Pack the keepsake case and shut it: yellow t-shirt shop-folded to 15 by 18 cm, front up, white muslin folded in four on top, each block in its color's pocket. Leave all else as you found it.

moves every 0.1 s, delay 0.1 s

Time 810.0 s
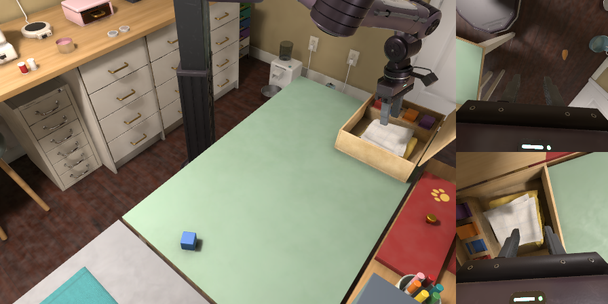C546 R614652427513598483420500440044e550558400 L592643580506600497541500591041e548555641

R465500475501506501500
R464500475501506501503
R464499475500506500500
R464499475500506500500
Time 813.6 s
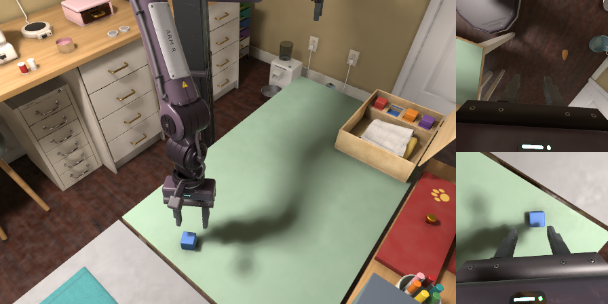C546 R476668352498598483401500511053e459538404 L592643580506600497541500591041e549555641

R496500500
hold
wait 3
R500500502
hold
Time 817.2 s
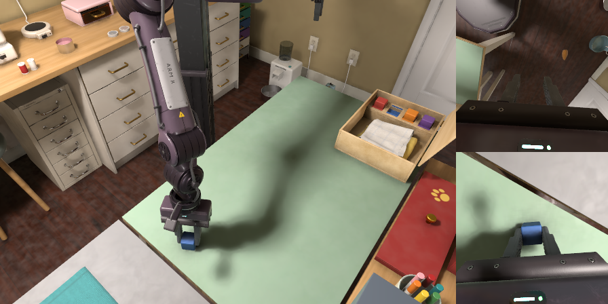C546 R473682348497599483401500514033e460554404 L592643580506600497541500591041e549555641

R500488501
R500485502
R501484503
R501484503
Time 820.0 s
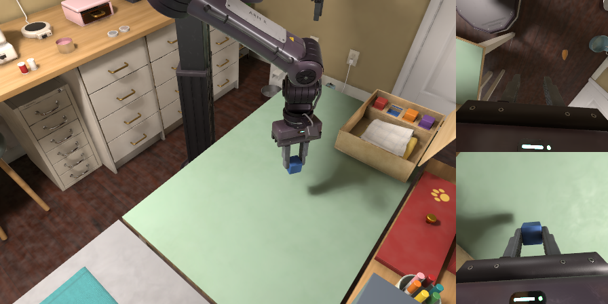C546 R543656390505599484404500472033e478545392 L592643580506600497541500591041e549555641

R539499527500492500500
R539498528500492500500
R539498528500492500500
R540499529500492500500
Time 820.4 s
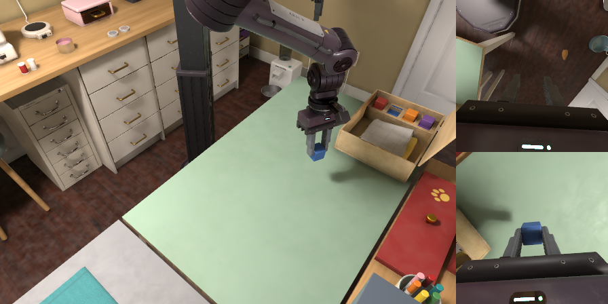C546 R561656401507599484408500461033e497549387 L592643580506600497541500591041e549555641

R539499530500492500500
R539499529500492499500
R539499529500492499500e549502508
R537499529500492500500e549501512
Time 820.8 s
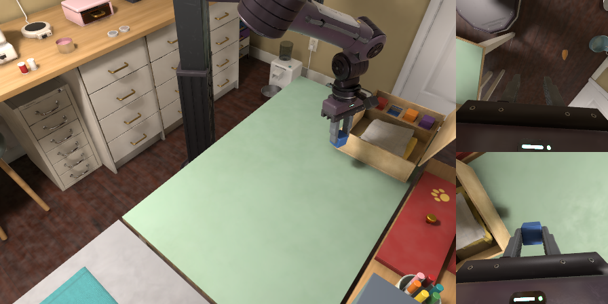C546 R579655414509598485413500450033e519552387 L592643580506600497541500591041e549555641

R536498528500493500500
R534499529500493500500
R533499528500493499500
R532498526500494499500
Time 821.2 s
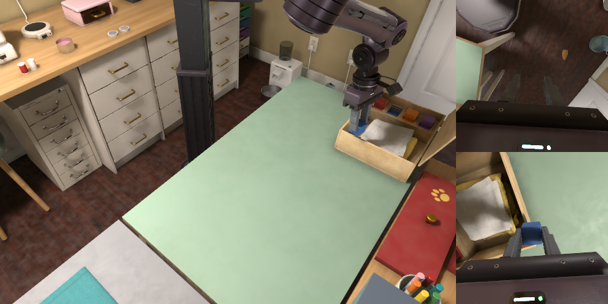C546 R595655426510599486420500440033e538553393 L592643580506600497541500591041e549554641

R530499526500495500500
R530499526500495500500
R530500527500495499500
R530500528500495499500
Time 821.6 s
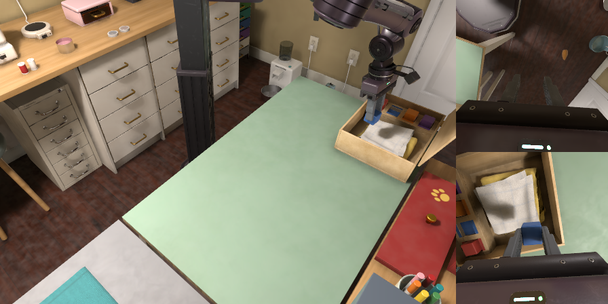C546 R610655438511599487425500434033e553554401 L592643580506600497541500591041e549554641

R530500528500495500500
R530500527500495500500
R528501525500496499500e524501530
R525501524500496499500
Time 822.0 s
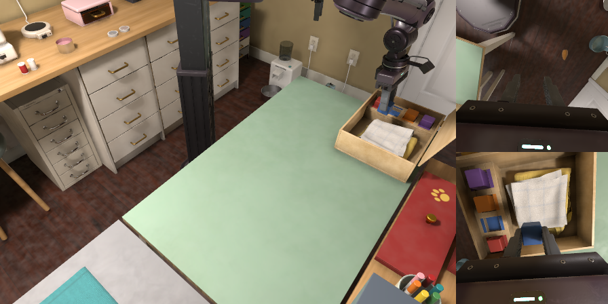C546 R624656450512599488430499428033e565556413 L592643580506600497541500591041e548554641

R522501521500497500500
R519501518500497500500
R515502514
R511503510
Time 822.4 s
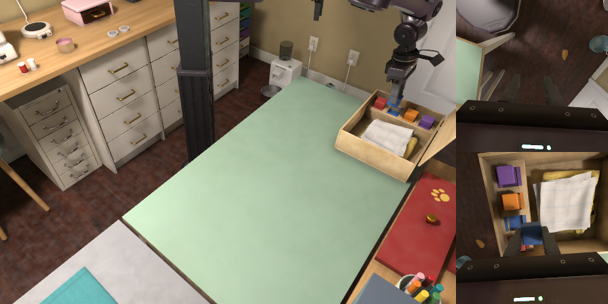C546 R634657459512599488434499425033e573557425 L592643580506600497541500591041e548555641

R507504506
R505505504
R504507504
R503509503
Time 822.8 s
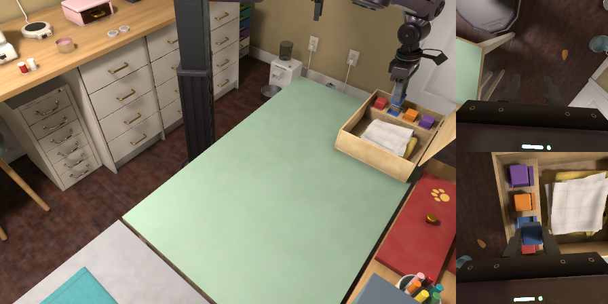C546 R639659463513599488434499424033e575559431 L592643580506600497541500591041e548555641

R503510503
R502511502
R502510502
R501509501
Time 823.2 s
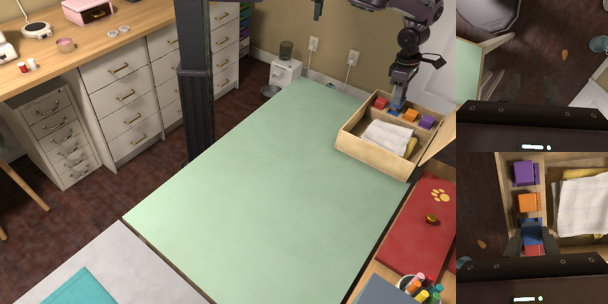C546 R641664465513599488434499424033e577562435 L592643581506600497541500591041e548555642

R500506500
R499504500
hold
hold
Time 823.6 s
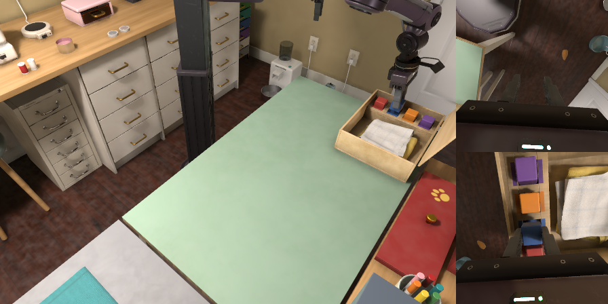C546 R641667465513598488434500424033e577564437 L592643580506600497541500591041e548555641

R499499499
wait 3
R499500499
R499502498
R498502498
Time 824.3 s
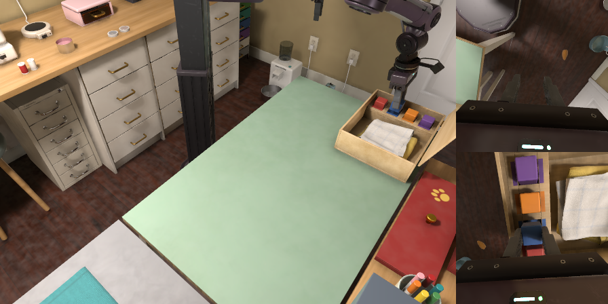C546 R642667465513598488434500424033e577564437 L592643580506600497541500591041e548555641

R498502499
R498503499
R498504499
R498504499
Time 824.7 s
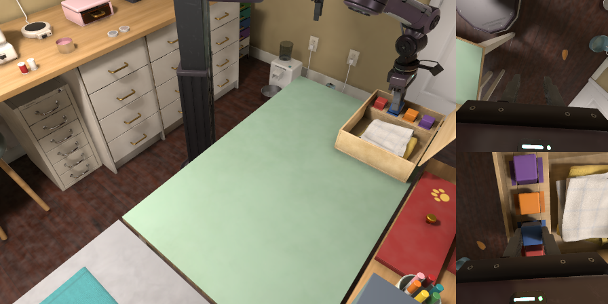C546 R641669465513598488434500425033e577565438 L592643580506600497541500591041e548555641

R499505499
R499506499
R499504500
R498503500500499500510
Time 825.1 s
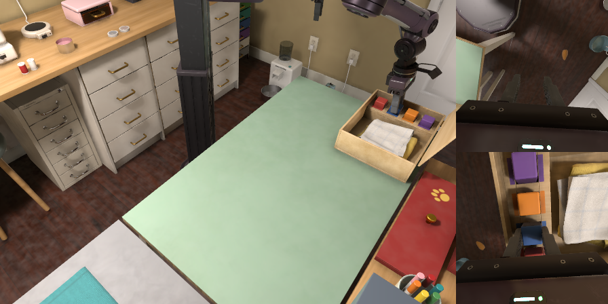C546 R641672465513598488434499424033e577566439 L592643580506600497541500591041e548555641

R498501499500500500508
hold
hold
hold
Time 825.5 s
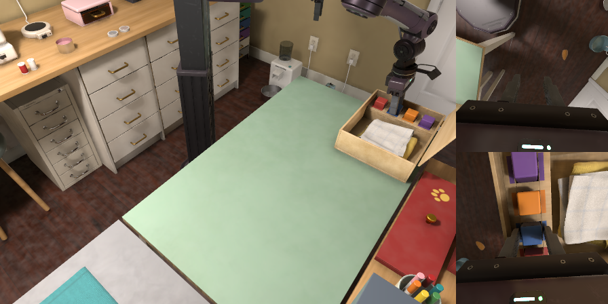C546 R641672465513598488434499424041e577567439 L592643581506600497541500591041e548555641

hold
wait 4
R498499498
R498499497
hold
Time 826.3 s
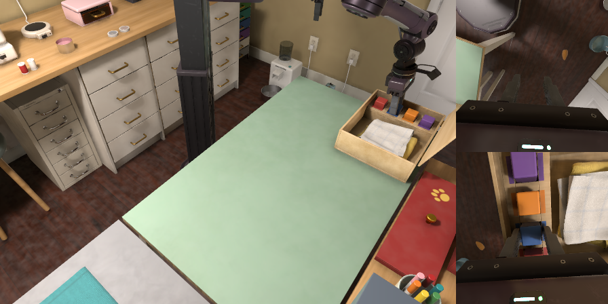C546 R641672465513598488434499424041e577567439 L592643581506600497541500591041e548555641

hold
hold
R498497500
R498494501
R498490501
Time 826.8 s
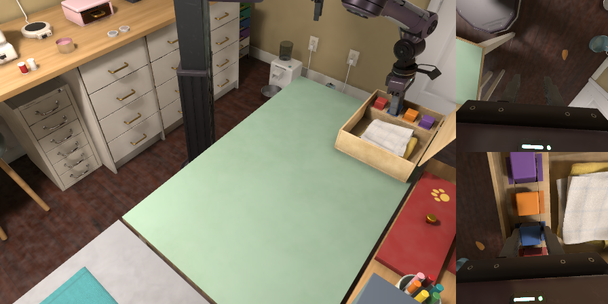C546 R641672465513598488434499424041e577567439 L592643580506600497541500591041e548555641

R498488500
R498486499
R498485499500500500503
R498484499
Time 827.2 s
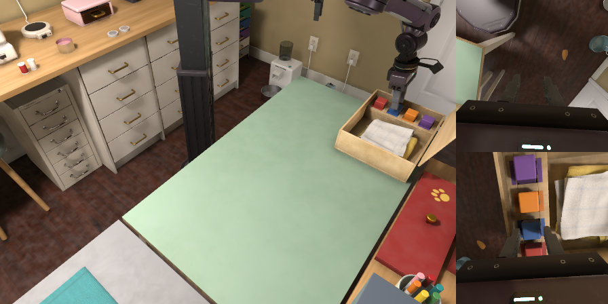C546 R641666465513598488434500424041e577564437 L592643580506600497541500591041e548555641

R497482497500501499504
R496480496501502499500
R496478495501503499500
R496478494500503499500
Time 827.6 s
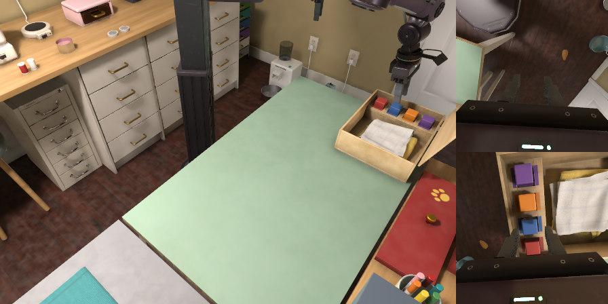C546 R640658464514598489433501426045e576560432 L592643581506600497541500591041e548555641

R495480494500503499503
R496485495
R497490497500502500500e501493500
hold
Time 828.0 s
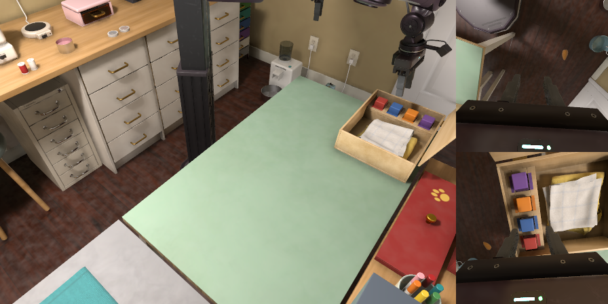C546 R639651462515598488430502428048e574556428 L592643580506600497541500591041e548555641

R499498499
hold
hold
R498495499500502500500
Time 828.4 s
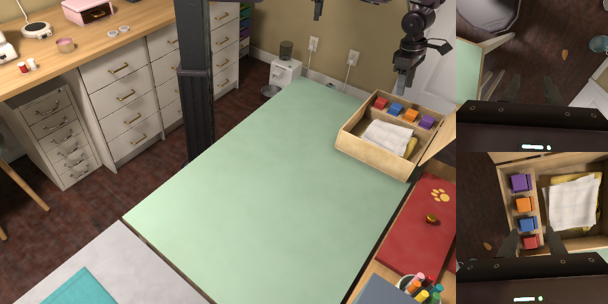C546 R639650462514598488430502429048e575555428 L592643581506600497541500591041e548555641

R498492497501505499500
R499488496501507498500
R499486494501508498500
R500484493502510498500
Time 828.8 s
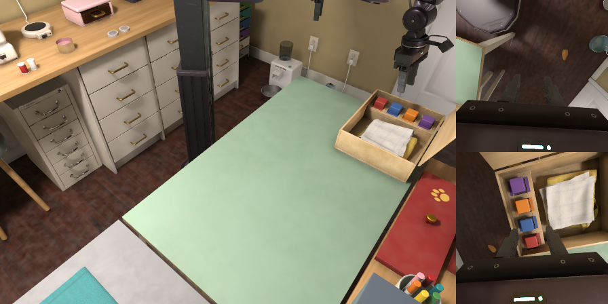C546 R639646461515598488424503435048e574554426 L592643580506600497541500591041e548555641

R500483493503511498500
R499481492503512497500
R500480492503513497500
R500479491503513497500e498488495
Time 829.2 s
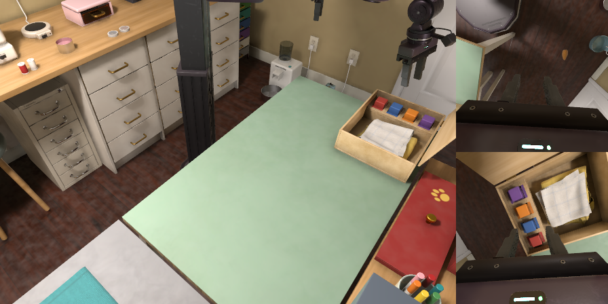C546 R639639458517598489414509449048e572551422 L592643580506600497541500591041e548555642

R500479491503513497500e499484496
R501479490502514497500e498483497 Le503498499
R501479490503514497500e498485497
R500480490503513498500e497487496 Le502504499
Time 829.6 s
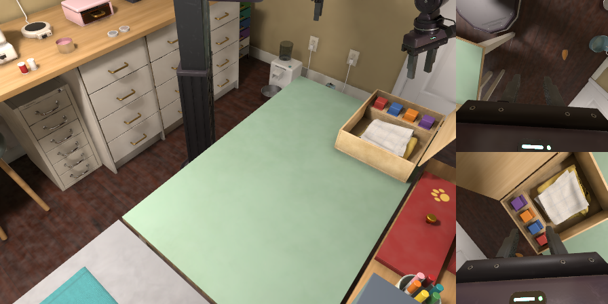C546 R640630454519597489406515469048e570545419 L592643580506600497541500591041e548554641

R500481490503512498497e497488497
R501481490503512497500e497486498
R502481490503512497500e496484498
R502481489503512497500e496489497
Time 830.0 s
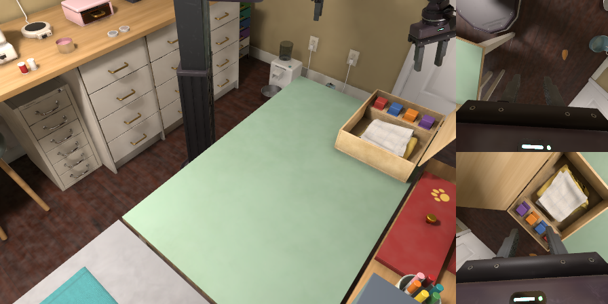C546 R641622450521597490403520488046e567539416 L592643580506600497541500591041e548555641

R503479489504513497500e497490498
R503479488504513498500e496486499
R503480487504513497500e496484500
R504480487504513497500e495486499
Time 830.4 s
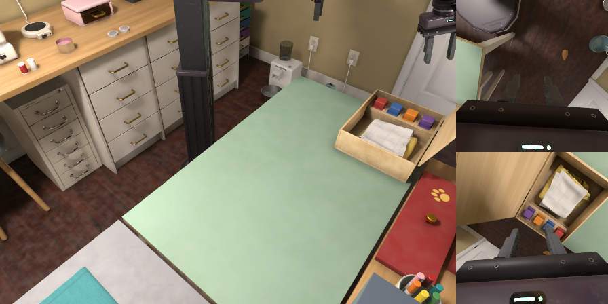C546 R643613445523597491403524508045e565533414 L592643580506600497541500591041e548555641

R504480487504513497500e496487500
R504481486504512498500e497490500
R505482486504511498500e498494500
R505484486503511498500e498494501
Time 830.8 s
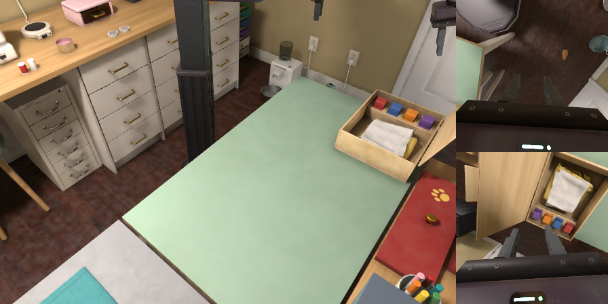C546 R645605439525596492408526528045e562527413 L592643580506600497541500591041e548555641

R505486486503511498500e499492503
R505488487503510498500e499494502
R505491486503508498500e501497502
R506493486503507498500e503501502
